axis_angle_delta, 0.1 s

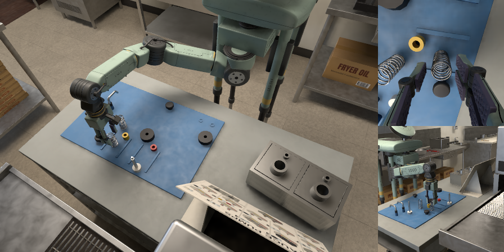R 735 -304 976, 0 0 -100, 99 17 0, 46. Base. Camera 1031 275 1774, -49 -33 -81, -50 86 -5

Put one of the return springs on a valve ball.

position: 0.1 0.0 0.0; gripper: 2.3
base: 0.0 0.0 0.0
